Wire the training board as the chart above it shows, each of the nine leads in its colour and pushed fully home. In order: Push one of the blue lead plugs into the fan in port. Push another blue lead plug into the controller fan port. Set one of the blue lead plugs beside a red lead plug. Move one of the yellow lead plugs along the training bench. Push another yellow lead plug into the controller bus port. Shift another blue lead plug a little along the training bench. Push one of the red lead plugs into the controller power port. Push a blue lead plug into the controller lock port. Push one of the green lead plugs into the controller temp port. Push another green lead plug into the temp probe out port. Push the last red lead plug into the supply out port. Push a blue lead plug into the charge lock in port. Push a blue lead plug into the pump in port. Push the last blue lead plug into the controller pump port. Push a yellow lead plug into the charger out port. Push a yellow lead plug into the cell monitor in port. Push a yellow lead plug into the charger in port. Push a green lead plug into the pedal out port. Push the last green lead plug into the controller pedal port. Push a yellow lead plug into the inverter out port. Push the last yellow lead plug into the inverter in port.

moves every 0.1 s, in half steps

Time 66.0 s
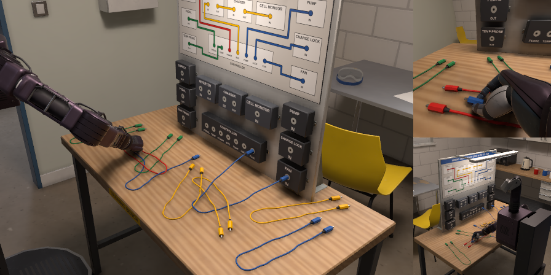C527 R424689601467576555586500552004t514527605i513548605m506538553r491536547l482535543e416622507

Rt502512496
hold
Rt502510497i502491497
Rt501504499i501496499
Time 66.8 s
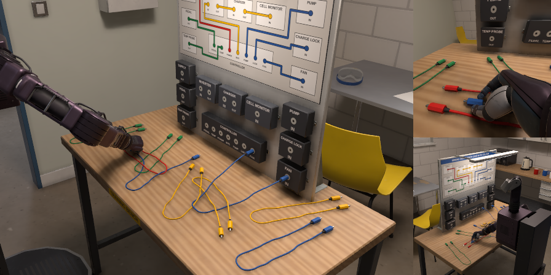C527 R424689601467576555586500552008t514524605i513552606m506538553r491536547l482535543e416622507

Rt499496500r500499502
Ri500505500m500499506r500498505l501498504
Rm500500505r500500504l500500503
Rr500500503l500500503
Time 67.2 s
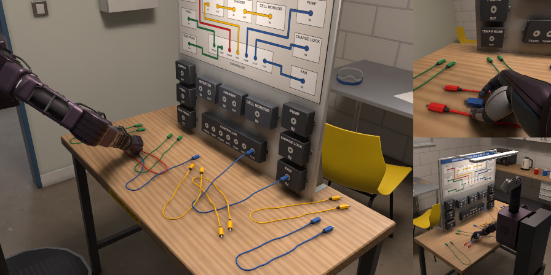C527 R424689601467576555586500552016t513520605i513559606m506536559r491534552l482533547e416622507

Rr500500502
Rm500500502
R498498501r500500502l501500501
R498480501
R498452501
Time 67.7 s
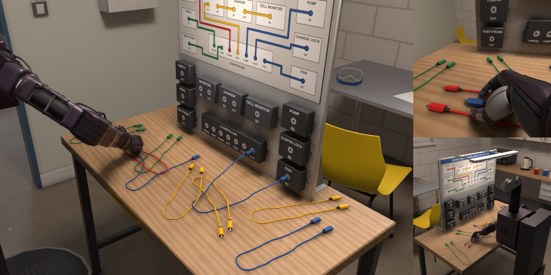C527 R424688601467576555586500552016t513520605i513559606m506536562r491534554l482534549e416622507

R499422503r500499501l500499501e522442489
R500406500e523428487
R515406487498506501500
R533418471497516503500
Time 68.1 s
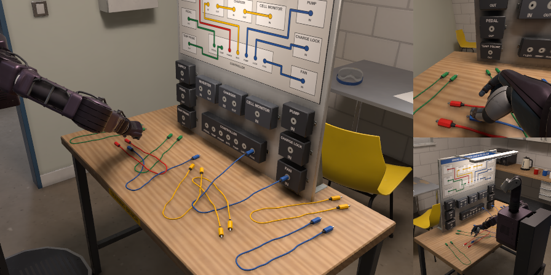C527 R425672601468577556586500550016t513520605i513559606m506536562r491533555l482533550e420609504

R554446452496526508500
R569474439497532509500
R579490429497536509500
R580496429497538509500
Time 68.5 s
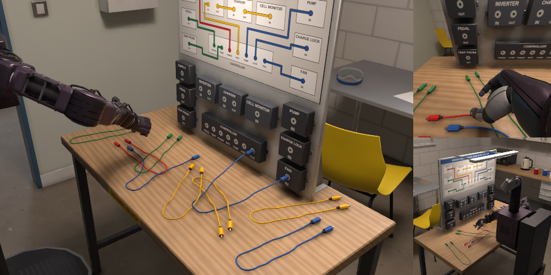C527 R438664589475576560595506531016t513520605i513559606m506536562r491533555l482533550e418602495

R579496429497538509500
R579496431497538509500e490478476
R579496431499538509500
R579496431499540511500
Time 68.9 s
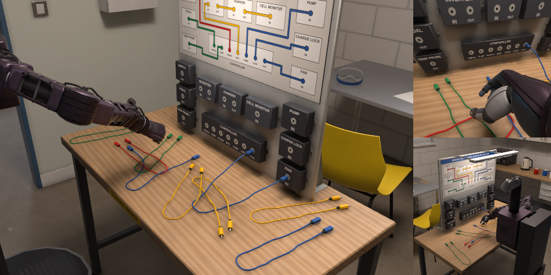C527 R454664576486576563599513506016t513520605i513559606m506536562r491533555l482533550e416598490

R579498429499540511500
R579498431501538510500
R579502431500538508500
R578510434499538504500
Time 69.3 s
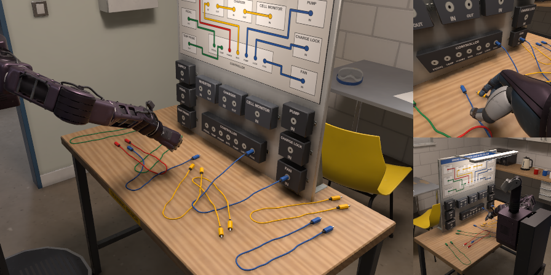C527 R471664562497575566596521480016t513520605i513559606m506536562r491533555l482533550e415597488

R562538451496530495500
R544568472495520485500
R521578493494510481500e510548532
R508568504494504481500
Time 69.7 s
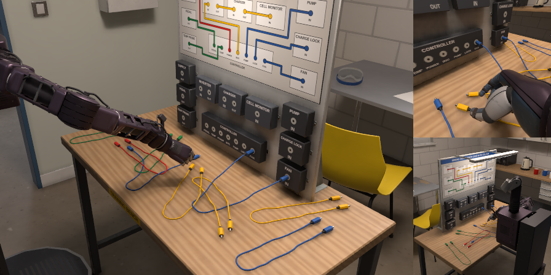C527 R481674555512576564593514465016t513520605i513559606m506536562r491533555l482533550e416603492

R499542509496502487500
R495518506
hold
hold
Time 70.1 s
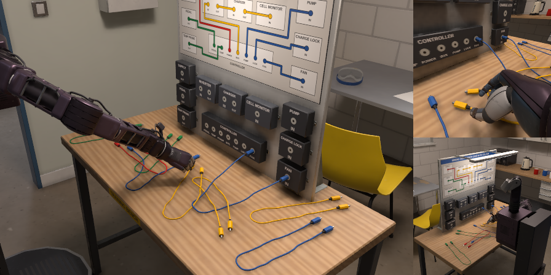C527 R482680555517576562593508464016t513520605i513559606m506536562r491533555l482533550e416607494

R503508518497498497500
R508518533496496493500
R512530546495496489500
R515538548496496489500
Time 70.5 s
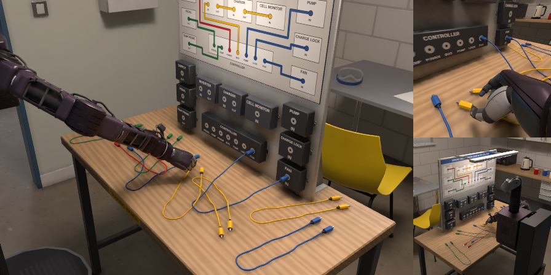C527 R483683560519577561594504466016t513520605i513559606m506536562r491533555l482533550e418611499

R509538537498498492500
R505532522
R500518508
R499506503499500498500
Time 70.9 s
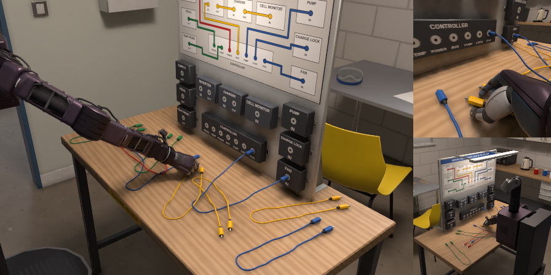C527 R485690566521577560594501467015t513520605i513559606m506536562r491533555l482533550e418617506

hold
Ri500499499
hold
R498500501t500505500i500494500
Ri500497500
